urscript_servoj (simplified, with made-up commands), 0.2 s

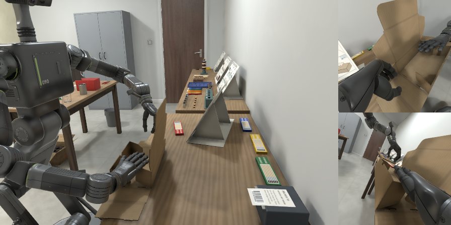R joints 25 26 -29 62 110 -70 -86, 437 -113 13, -7 58 -81, 25 79 55, 30, tips 57 103 74, 26 143 97, 4 153 102, -18 145 98, -41 126 77. L joints 44 57 -66 108 62 -36 34, 437 154 106, -9 -38 -92, -93 36 -6, 32, tips 15 -24 124, 21 -70 125, 4 -70 125, -12 -70 122, -27 -73 110. Torso joints 378. Base. Camera 811 -826 535, -25 92 -31, 97 25 -4
right: servoj([0.4332, 0.4527, -0.5124, 1.0868, 1.9151, -1.2207, -1.4942])
right: rq_move(176)
right: set_thumb([0.057, 0.103, 0.074])
right: set_index([0.026, 0.143, 0.097])
right: set_middle([0.004, 0.153, 0.102])
right: set_ring([-0.018, 0.145, 0.098])
right: set_little([-0.041, 0.126, 0.077])
left: servoj([0.7662, 0.9938, -1.1550, 1.8852, 1.0764, -0.6362, 0.5944])
left: rq_move(171)
left: set_thumb([0.015, -0.024, 0.124])
left: set_index([0.021, -0.070, 0.125])
left: set_middle([0.004, -0.070, 0.125])
left: set_ring([-0.012, -0.070, 0.122])
left: set_little([-0.027, -0.073, 0.110])
set_torso([0.378])
set_base([0.000, 0.000, 0.0000])

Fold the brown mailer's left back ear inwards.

right: servoj([0.4299, 0.4398, -0.5085, 1.0556, 1.9224, -1.2291, -1.5242])
right: rq_move(174)
right: set_thumb([0.056, 0.103, 0.074])
right: set_index([0.027, 0.143, 0.098])
right: set_little([-0.040, 0.125, 0.081])
left: servoj([0.6950, 1.0296, -1.1032, 1.8139, 1.0544, -0.5601, 0.7255])
left: set_thumb([0.016, -0.024, 0.124])
set_base([0.000, 0.000, -0.0001])
